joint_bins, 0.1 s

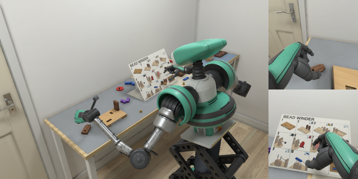R joints -16 49 25 128 -111 27 -159, 506 -285 947, 52 56 -65, 83 -15 53, 36, tips 15 12 125, 15 82 126, 6 44 74, -10 40 66, -22 39 60. L joints 10 45 26 107 58 -63 36, 552 438 932, 42 -48 -77, -85 -51 -14, 37, tips 15 -11 124, 15 -82 126, 6 -44 74, -10 -40 66, -21 -39 60. Torso joints 197. Base. Camera -529 1000 1773, 65 -58 -50, -69 -72 -6

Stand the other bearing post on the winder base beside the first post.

128 128 128 128 128 128 128 96 128 128 128 128 128 128 128 128 128 128 128 128 128 128 128 128 129 126 119 127 128 126 100 128 128 128 128 128 128 128 128 128 128 128 128 128 128 128 128 128 128 128
